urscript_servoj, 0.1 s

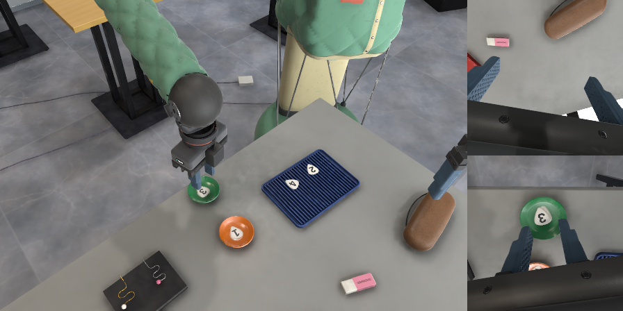R joints -38 115 32 107 106 -75 -19, 702 -520 59, 0 0 -100, -75 66 0, 35. L joints 107 8 -91 65 105 -98 58, 890 -124 238, 0 0 -100, 0 100 0, 110. Torso joints 444. Camera 1151 -513 670, -63 8 -77, 11 99 1
servoj([-0.6715, 2.0101, 0.5568, 1.8623, 1.8505, -1.3170, -0.3316]) # right
rq_move(175) # right
servoj([1.8714, 0.1368, -1.5869, 1.1328, 1.8255, -1.7122, 1.0124]) # left
rq_move(0) # left
set_torso([0.444])

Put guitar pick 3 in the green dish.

servoj([-0.6039, 1.9941, 0.5803, 1.8825, 1.8758, -1.3998, -0.3202]) # right
